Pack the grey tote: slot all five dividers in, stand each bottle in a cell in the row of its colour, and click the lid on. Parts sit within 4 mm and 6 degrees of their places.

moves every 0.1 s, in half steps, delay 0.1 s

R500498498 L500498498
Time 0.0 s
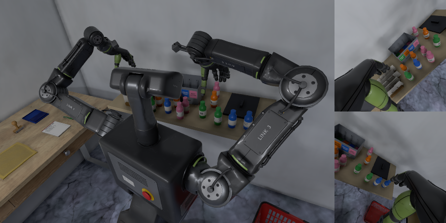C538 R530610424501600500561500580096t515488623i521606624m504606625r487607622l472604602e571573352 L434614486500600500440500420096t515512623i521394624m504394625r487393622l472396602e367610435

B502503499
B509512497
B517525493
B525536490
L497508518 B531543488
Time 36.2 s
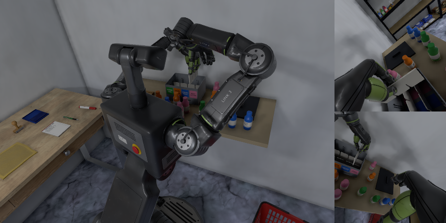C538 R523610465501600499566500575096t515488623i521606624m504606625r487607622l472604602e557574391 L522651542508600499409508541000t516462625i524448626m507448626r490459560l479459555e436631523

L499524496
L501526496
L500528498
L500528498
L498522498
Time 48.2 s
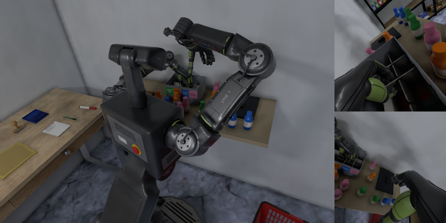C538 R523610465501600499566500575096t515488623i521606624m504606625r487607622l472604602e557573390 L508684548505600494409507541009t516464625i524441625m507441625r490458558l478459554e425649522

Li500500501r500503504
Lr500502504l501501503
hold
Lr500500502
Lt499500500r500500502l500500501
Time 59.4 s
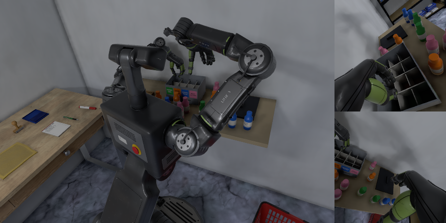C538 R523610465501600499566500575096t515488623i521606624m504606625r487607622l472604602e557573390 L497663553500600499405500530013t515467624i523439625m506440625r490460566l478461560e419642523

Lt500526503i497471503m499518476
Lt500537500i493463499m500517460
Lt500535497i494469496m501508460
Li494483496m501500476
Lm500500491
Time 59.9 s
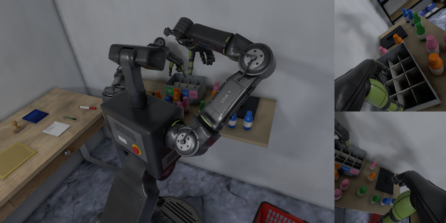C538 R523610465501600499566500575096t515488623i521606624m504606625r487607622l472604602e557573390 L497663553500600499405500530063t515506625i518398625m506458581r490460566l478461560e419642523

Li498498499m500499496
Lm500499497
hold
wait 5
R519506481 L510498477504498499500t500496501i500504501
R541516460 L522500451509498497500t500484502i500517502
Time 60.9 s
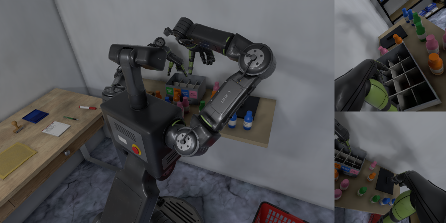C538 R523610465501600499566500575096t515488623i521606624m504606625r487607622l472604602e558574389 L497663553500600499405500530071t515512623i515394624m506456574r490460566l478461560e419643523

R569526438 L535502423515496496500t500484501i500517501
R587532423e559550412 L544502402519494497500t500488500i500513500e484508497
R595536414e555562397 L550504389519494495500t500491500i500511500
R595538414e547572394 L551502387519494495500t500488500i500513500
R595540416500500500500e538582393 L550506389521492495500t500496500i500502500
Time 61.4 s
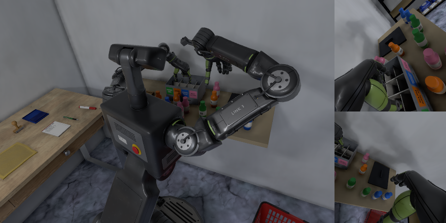C538 R543619446500600500566500575096t515488623i521606624m504606625r487607622l472604602e572589365 L508664530503599514403499525041t515493625i515417625m506456574r490460566l478461560e417645523

R597540416 L552504389521492493500t500494500i500503500m500500497r500499498l501499498
R595538416 L552504389519494493500t500498500i500503500m500500499r500499500l501500500
R595538416500500498500 L550506389519494495500m500500501
R592536418 L547506394519494495500t500497500m500500502r500500501l500500501
R585534423 L542506405519494495500t500500499m500500501
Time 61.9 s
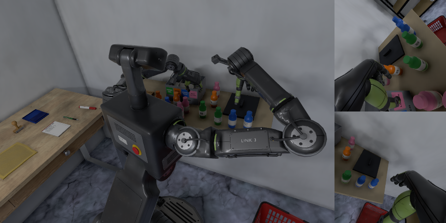C538 R566629427500600500566500575096t515488623i521606624m504606625r487607622l472604602e576609342 L521666504505595532402499519031t515486625i515424625m506456573r490459566l479461559e431646522

R566528440 L529514432513494496500t500495499i500505499m500500498r500500499l500500499
R543518460 L514520464507496497500t500497500i500501500m500501500r500501500l500500501
R517506482 L502516488t500496500i500503500m500500499r500500499l500500499
R501498496 Lt500500501i500498500m500500501r500500501l500500501
L498498500
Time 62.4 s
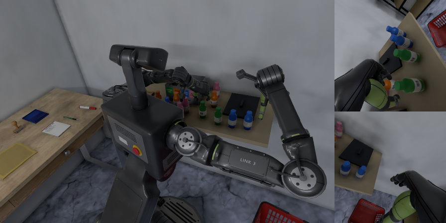C538 R582636412500600500566500575096t515488623i521606624m504606625r487607622l472604602e571624328 L529669489506590542401500515025t515481624i515426625m506457574r490460566l479461560e446648519

Lt500501500i500498500
hold
hold
R496496501 L494498501
R494494501 L493498503
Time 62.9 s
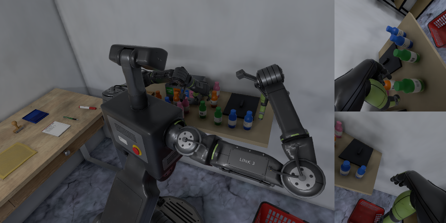C538 R582636412500600500566500575096t515488623i521606624m504606625r487607622l472604602e571624328 L529669489506591542401500515026t515482624i515425625m506457574r490460566l479461560e446648519

hold
hold
hold
L500518498t500496500i500504500
L502534498i500503500r500500499l500500499
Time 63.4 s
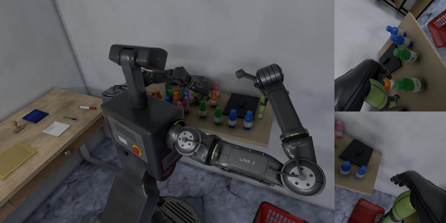C538 R582636413500600500566500575096t515488623i521606624m504606625r487607622l472604602e571624328 L529670489506591542401500515026t515482624i515425625m506457574r490460566l479461560e446648519

L500526500t500495500i500503500
L498506500502500500500t500495500i500504500
L498498500
Lt500496500i500504500r500500501
Lt500496500i500504500
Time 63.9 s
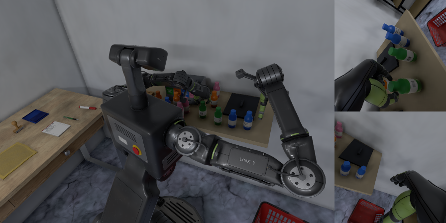C538 R582636413500600500566500575096t515488623i521606624m504606625r487607622l472604602e571624328 L530674489506590543401499515016t515475624i516431625m506457574r490460566l479461559e446650519

Lt500496500i500504500
Lt500495500i500504500
Lt500498500i500504500
Lt500497499i500503499
Lt501490497i501509497m500500498r500500497l500500498
Lt501483495i502515495m500500497l501500497
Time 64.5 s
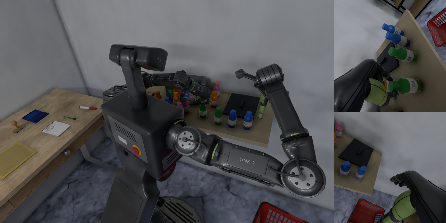C538 R582636413500600500566500575096t515488623i521606624m504606625r487607622l472604602e571624328 L530674489506590543401499515011t515472625i516434625m506457574r490460566l479461559e446650519

L496494499t501483495i502515495m500500497
L496472499i502515495m500500497r500500497l501499497
L498442502i502516495m500500497
L497408504m500500497r500500497l500500498
L492388513500498500500m500500497r500500497l500500498
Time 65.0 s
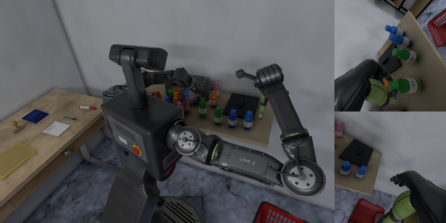C538 R582636413500600500566500575096t515488623i521606624m504606625r487607622l472604602e571624328 L530669489506590543401499515009t515470624i516435625m506456570r491460562l479460555e447647519

L480386539500492500500
L469404570500486500500m500500497r499500497l500499498e470442513
L458436599500482500500
L451464616500478500500m500500497r500499498l500499498
L448484621500476500500
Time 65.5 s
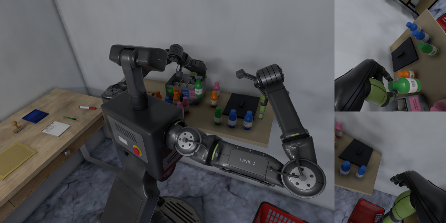C538 R582636412500600500566500575096t515488623i521606624m504606625r487607622l472604602e571624328 L524644503502590543400499507009t515470624i515435625m506456565r490460558l479460552e442633522

L450490620500476500500
L451490618500478498500i502515496m500499499r499499499l500499499
L451488618502478498500
L450488620502476500500
L450490620500476500500r500498499e462492500
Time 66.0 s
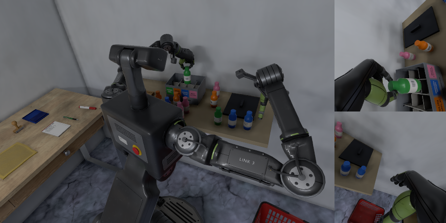C538 R582636413500600500566500575096t515488623i521606624m504606625r487607622l472604602e571624328 L510641536494591542401500485010t515470624i515435625m506456563r490458556l478458551e425634524

L451490618500478498500
L454490608502480498500
L467502578502484500500
L478514547502490500500
L491512519
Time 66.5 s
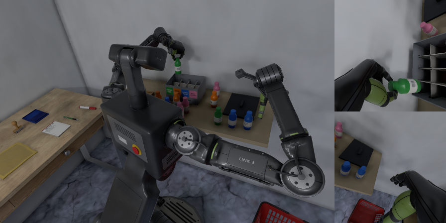C538 R582635413500600500566500575096t515488623i521606624m504606625r487607622l472604602e571624327 L497640566485591539406500465010t515470624i515435625m506455563r490457555l478458550e418633524

hold
L499498496
hold
hold
L496500499496500499500
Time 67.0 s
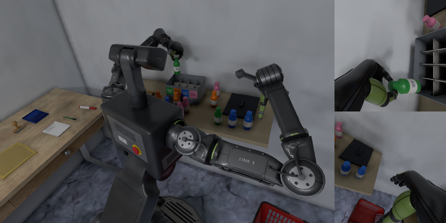C538 R582635413500600500566500575096t515488623i521606624m504606625r487607622l472604602e571624327 L496642567485590540406500465010t515470624i515435625m506455563r490457555l478458550e418634524

L494504497492500497500
L494508497492500497500
L494512499
L496530499
L498550498
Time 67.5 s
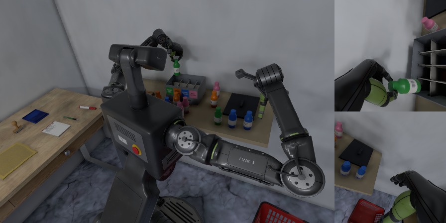C538 R582635413500600500566500575096t515488623i521606624m504606625r487607622l472604602e571624327 L496644567487592536406500465010t515470624i515435625m506455563r490457555l478458550e416636523

L498570498
L498578500
L499580496502500500500
L499574494504500501500
L499556492506500501500e488516496
